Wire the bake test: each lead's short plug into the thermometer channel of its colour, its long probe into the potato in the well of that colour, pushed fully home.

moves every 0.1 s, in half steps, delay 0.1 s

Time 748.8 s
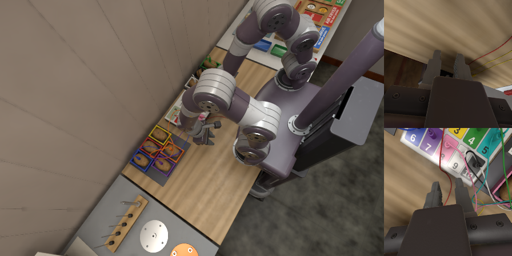C567 R498722369471596495484500599026e545605376 L499723324538592497514497599025e503607315

R551504558502518484500 L515502552499524494500
R567506573502526478500 L520504575498532493500
R569506577500528477500 L525506588496536492500
R567506576500530477500 L527508595496534492500
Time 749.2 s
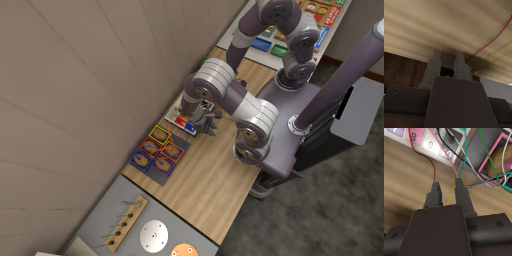C567 R509723382483599500499500600026e547603382 L502724336541590487533498594025e503609325

R564508571499530479500 L528514596495530491500
R559508564499530479500 L526522589495524491500
R556510562498532480500 L520534575496516492500
R553510559496532482500 L515534552498508493500
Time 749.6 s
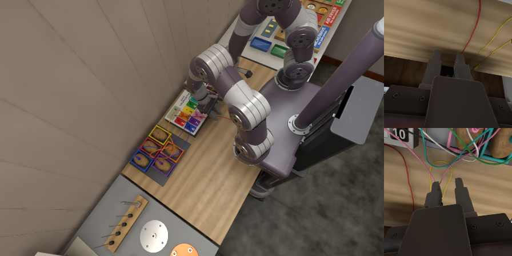C567 R523725397499600500521501598026e548603390 L507728357543587473552500585025e504616343

R551508555496532482500 L510520523
R549508551497534485500
R547510550496534486500
R546510549494532485500 L501498498
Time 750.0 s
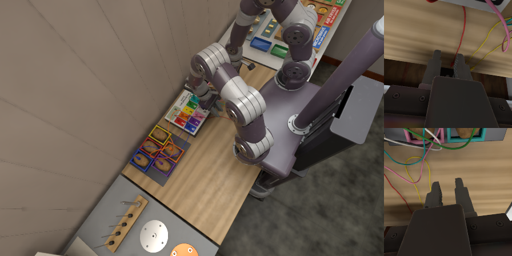C567 R534727410510599494545501589026e549605400 L508732361544585472554500584025e503622350

R539508544494528488500
R528506532496522492500
R513502516499512494500
hold
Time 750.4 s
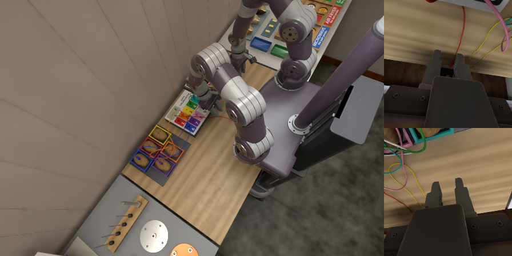C567 R541729418516598487561501579026e550608410 L508732362544585472554500584025e503622350

hold
hold
R501500498
hold
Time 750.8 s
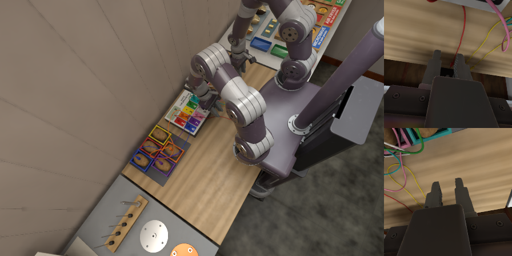C567 R541729418517598487562500579026e550608411 L508732361544585472554500584025e503622350

L498498499
hold
L500500497
hold
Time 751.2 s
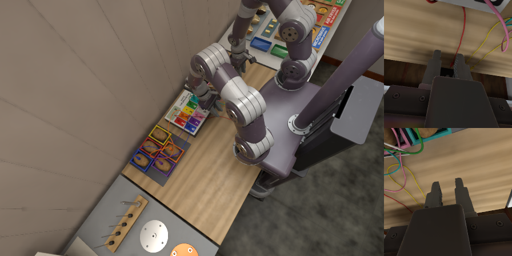C567 R541729418517598487562500579026e550608411 L508732362544585472554500584025e503622350

R501498498
hold
B494499500
B482496500
B468493500
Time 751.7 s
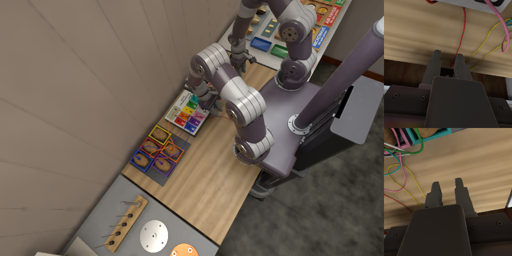C567 R541729418517598487562500579026e551608411 L508732361544585472554500584025e503622349

B456491500
B447490501
B444489501
B445489500
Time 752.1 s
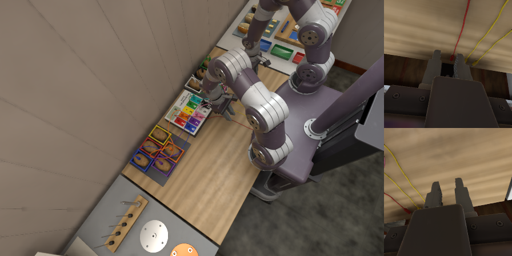C567 R559729411517598487562500579026e568608403 L526732354544585472554500584025e521622342

B450490500
B458491500
B470494500
B485497500
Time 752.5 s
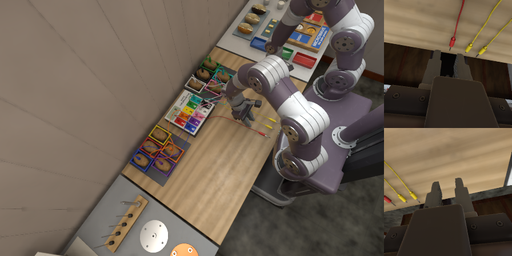C567 R580729402517598488562500579026e589608395 L547732346544585472554500584025e541623334

hold
hold
hold
hold
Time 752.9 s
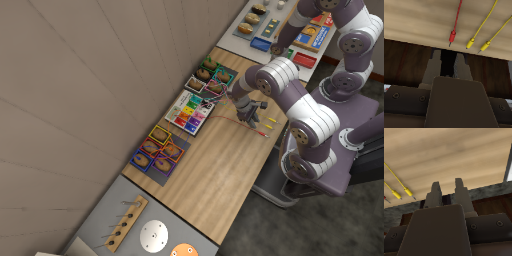C567 R583729401517598487562500579026e592608394 L550732345544585472554500584025e545623333

hold
hold
hold
hold
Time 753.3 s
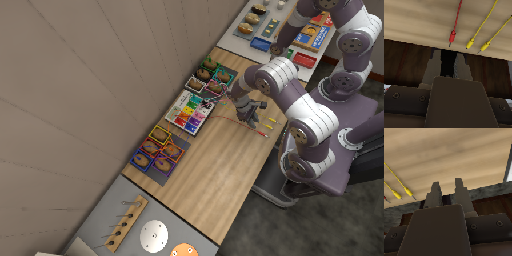C567 R584729401517598488562500579026e592608394 L551732344544585472554500584025e545622333

Re508504493 L520526491496500492500
L542552482491502485500
L552564480488502483500
L549566483488502480500
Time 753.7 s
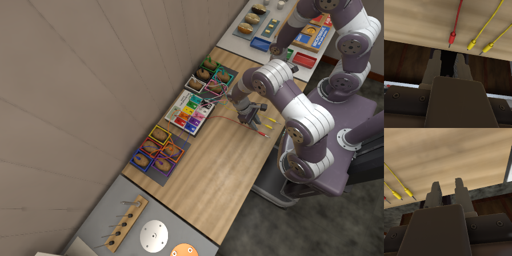C567 R583729401517598488562500579026e593609393 L555738343549582469555500584025e544629336

Re499504502 L535562485491500483500e479572542
L520550491493496489500
L509532495497496495500
L502516497
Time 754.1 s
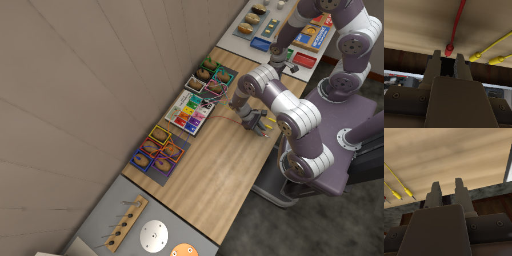C567 R583729401517598487562500579026e593609393 L563751340558572462554500584025e540643344

hold
L501502498502500501475
hold
hold
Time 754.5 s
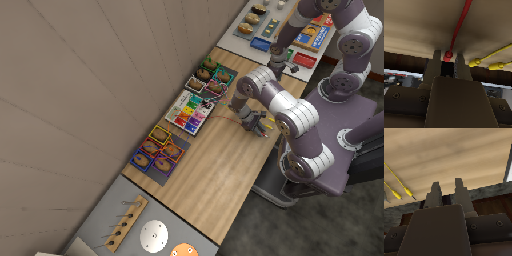C567 R583729401517598487562500579026e593608393 L563753340559571462554500584012e540645345

hold
hold
hold
L496480502505504504500
L489454507510506510500
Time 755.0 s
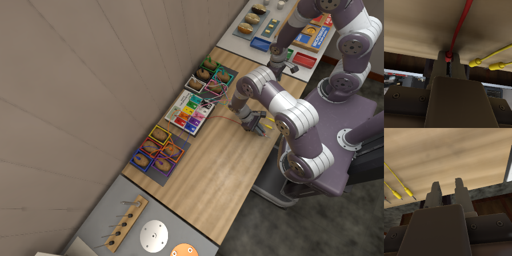C567 R583729401517598487562500579026e593609393 L563753340559572463554500584011e540645345

L484424508513508513500
R502496491 L478404508514510514500
R492490465492498497500 L473396505516510518500
R478486437486496492500 L473394502518510522500
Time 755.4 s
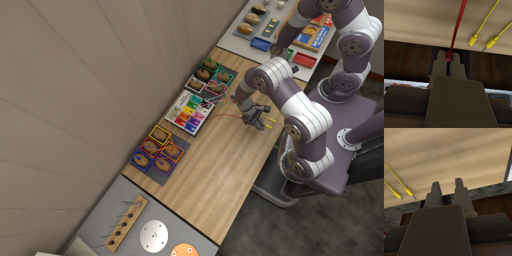C567 R583729400517598487561500579026e594608393 L558736342548582468559497580011e545628338

R469492414484492488500 L472394500520512523500
R467502397481490485500 L470396496520510526500
R465512393482490484500 L469402494519508528500
R465516396485490480500 L471406492520508529500
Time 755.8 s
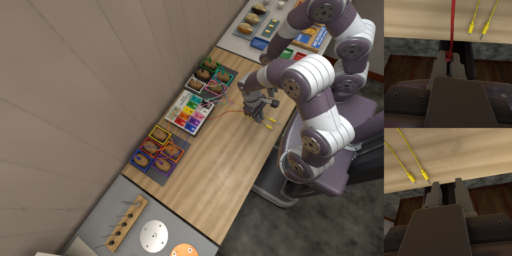C567 R577728384527594478557503582026e586610385 L553716342531592478565496576011e557607320

R468522398486490479500 L469410491522508530500
R470528402487492477500e464530471 L467414490522504530500e554454413
R475536419491498480500 L464416487522496527500e549462419
R482542440494502482500e469538481 L460418486524490524500e549476422
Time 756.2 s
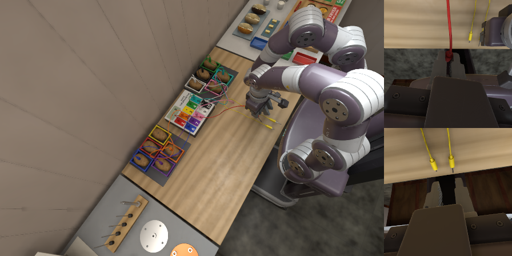C567 R570732362543586472552502586026e573620374 L545696341509599493569499572011e570596299

R490528467496504489500 L453420488525486523500
R497510488 L446422488524482521500
R501502498 L438422484521478522500
L431424478518474522500
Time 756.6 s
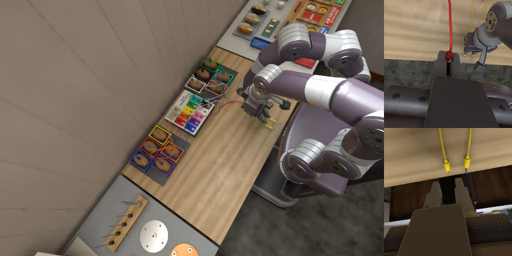C567 R567738354551581469553499585026e566630370 L533677337490598514560495580011e581592283

L424428470515472522500
L420432460514470521500
Re484492500 L420438447511468519500e514504498
L418444435506466518500
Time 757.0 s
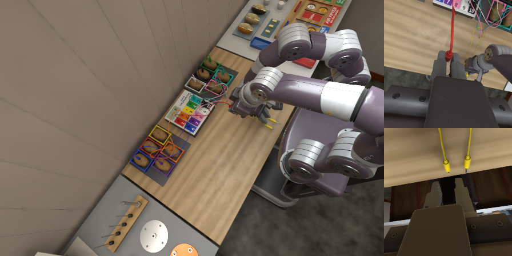C567 R567738354550581469553500585026e566630370 L516662330471593522543492590011e588593279

L422454425503464515500
L428464417503462512500
L435474408500464510500
L439486403496464505500
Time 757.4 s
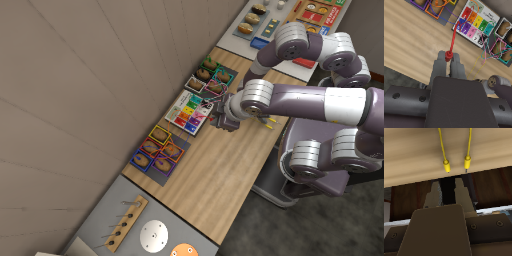C567 R567738354550581469553500585026e564629370 L500653313458589516519491598011e590593283

L443510404495466496500
L450538412494470488500
L459568432493480479500
L468590454495488473500
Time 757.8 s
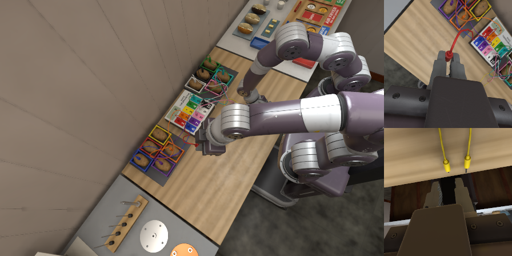C567 R567738354550581469553500585026e564629370 L488658294461592504496494600011e581592287

L473602476495494471500
L477606494495500471500
L474606507497506475500
L467600520499508479500
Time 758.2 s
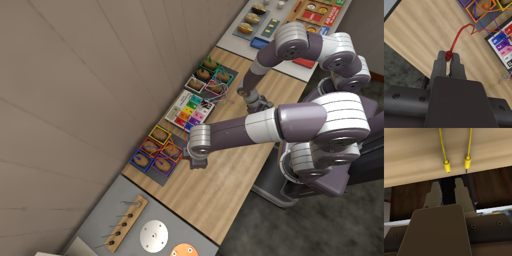C567 R567738354550581469553500585026e564629370 L481680289482598501493498600011e559595288

L451584536499512492500
L434566548501516506500
L421544558501516511500
L412526560502516514500
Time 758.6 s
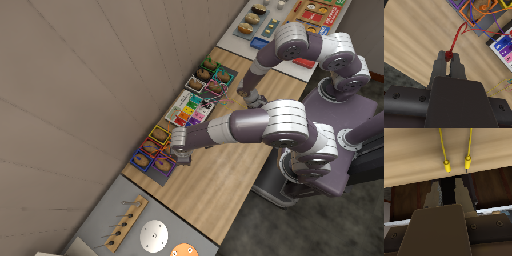C567 R567738354550581469553500585026e564629370 L469697297487599502503499600011e538604290

L406518561502516517500
L406520561502514517500
L407530556502512517500
L411542552502512517500
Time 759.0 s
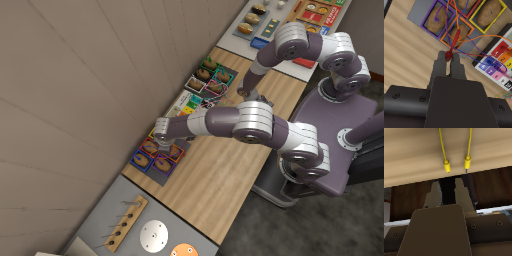C567 R567738354550581469553500585026e564629370 L448702310477597504514499599011e525614296

L414554547505510517500
L419562541503508515500
L425558530503506515500
L436548523502504514500
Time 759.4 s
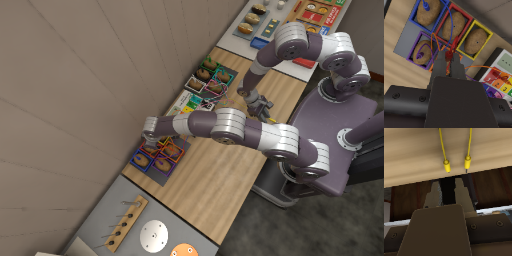C567 R567738354550581469553500585026e564629370 L429715319468595508521499598011e512630301

L463526511
L489508504
hold
hold
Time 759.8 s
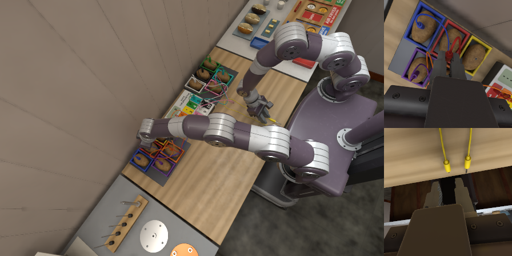C567 R567738354550581469553500585026e564629370 L422720321464593509522500598011e507640303

L504498501
hold
R512514494497500498500 L496498505502500507500
R530540485493500489500 L486498512503502515500
R535554482491502485500 L481502518504504524500
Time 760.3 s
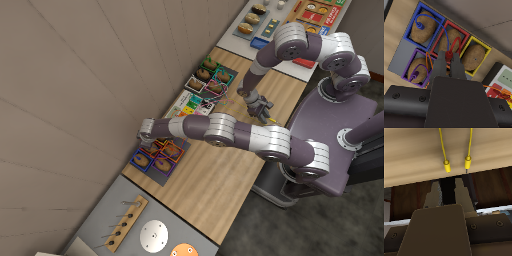C567 R567739354550581469553500585026e563630370 L422720322463593509522500598011e507640303

R528556487491504485500 L484512520505504529500
R518544494492504491500 L493522515506504531500
R510524497 L504532508506504531500
R504510498500500500474 L509532502506502528500
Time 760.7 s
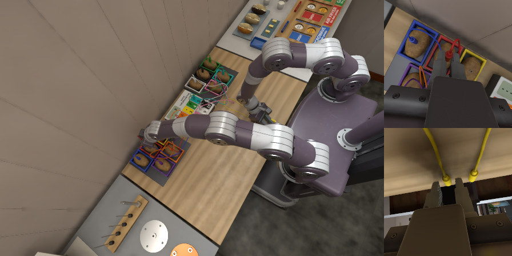C567 R573750350558572463554499584026e557644371 L418722325447584513525500597011e508639304

L508528499504502524500
L507522498504502518500
L504514498
L504510495503500502500
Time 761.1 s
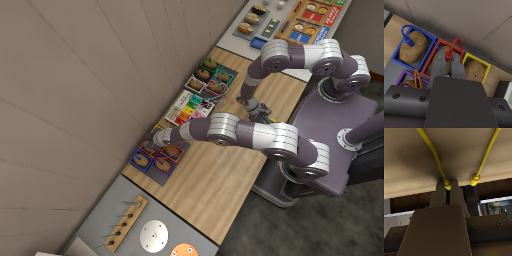C567 R573752350558572462555500584012e557645371 L418730326431571517526502597011e509642304

L502504484500496500500
L501500476500494500500
L501502473
L501508476498496499500
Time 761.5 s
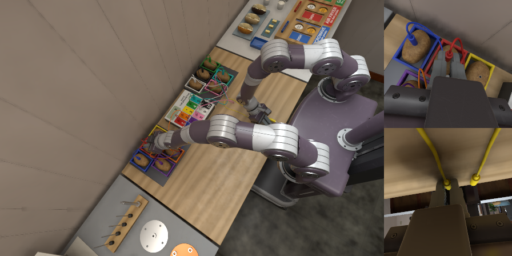C567 R573752350558572462555500584012e557645371 L418731323430569517524501597011e509643303

L500512477
L501514480498496499500
L501516483
L502518484
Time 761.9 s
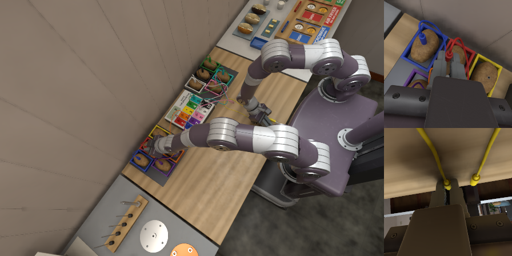C567 R573752350558572462555500584012e557645371 L418732318429569515522501598011e508644301

L505516491498498496500
L503500502
L498474512500500500500
L498466522500504500500
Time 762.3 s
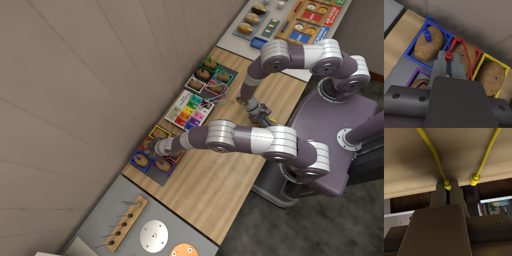C567 R573752350559571462555500584012e557645371 L418735316430570514521502598011e508645300

L501476537500506500500
L504490544500508500500
L504498531
L505504517
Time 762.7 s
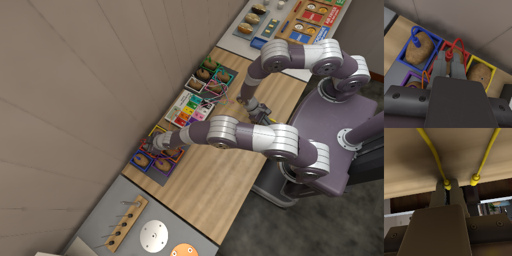C567 R573752350558572462555500584012e557645371 L417730323431570516524502597011e509643303

L505508507
L503508502
L504510501500502500500
L504512501e532556492
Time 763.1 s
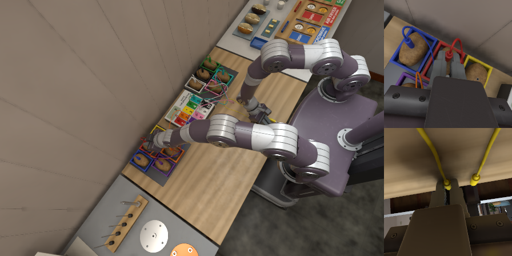C567 R573752350558572462555500584012e557645371 L417731325430569517525502597011e509644304

Le533556493
Le533556493
Le533556493
Le533556493
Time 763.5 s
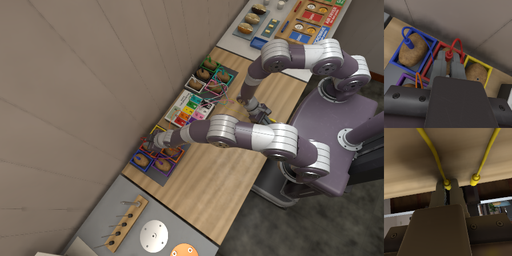C567 R573752350558572462555500584012e557645371 L417731325430569518526502597011e508644304

hold
hold
hold
L507504501
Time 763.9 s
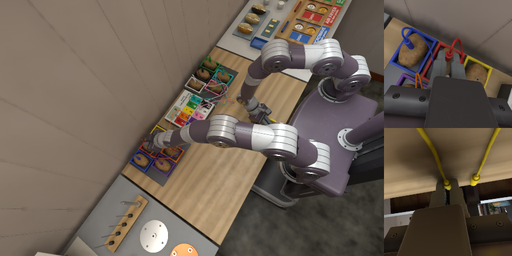C567 R573752350558572462555500584012e557645371 L417731325429569518526502597011e508645304

L507496501
L504482501
L504470501
L504466501
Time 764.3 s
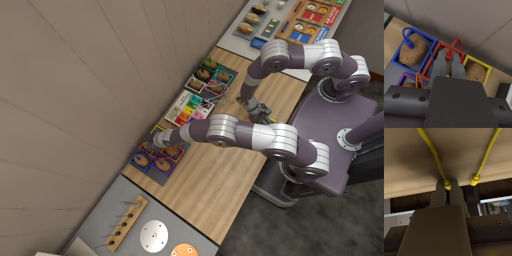C567 R573752350559571462555500584012e557645371 L417729325431570518526502597011e509643304

L503470500
L503480500
hold
hold
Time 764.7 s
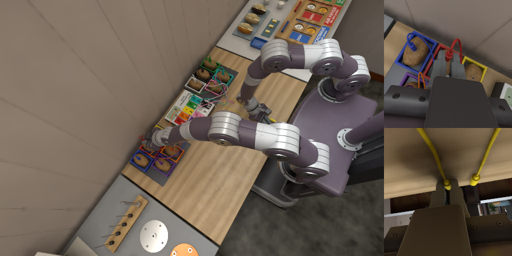C567 R573752350558572462555500584012e557645371 L418724325431570518526502597011e510639303

hold
hold
hold
L505496504
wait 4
Re500502500 Le495498503
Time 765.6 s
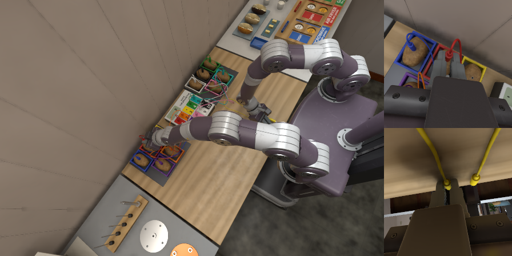C567 R573752350558572462555500584012e557645371 L418724326431570518526501597011e510638303

hold
hold
hold
hold
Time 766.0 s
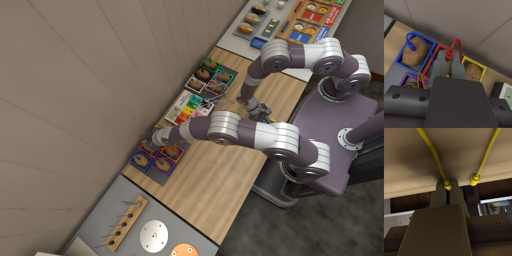C567 R573752350558572462555500584012e557645371 L418724326431570518526501597011e510638304

hold
L502496501
L497498498504494498500
L489500491513484493500
L486504486517476488500
L488508486518476486500
